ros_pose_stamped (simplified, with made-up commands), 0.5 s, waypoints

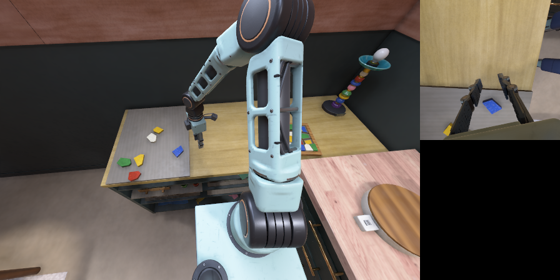R 447 143 903, 0 -1 -100, -95 -31 0, 46. Base. Head -6 54. Camera -8 128 1541, 58 -6 -81, -10 -100 0
pose: {position: {x: 0.4467, y: 0.1429, z: 0.9033}, orientation: {x: 0.811, y: -0.585, z: 0.003, w: 0.002}}
gripper: {position: 0.0463}
base: {forward: 0.0000, left: 0.0000, turn_left: 0.000}
head: {pan: -0.099, tilt: 0.949}

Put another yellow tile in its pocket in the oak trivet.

pose: {position: {x: 0.4153, y: 0.3406, z: 0.9034}, orientation: {x: 0.852, y: -0.523, z: -0.001, w: -0.002}}
head: {pan: -0.101, tilt: 0.946}
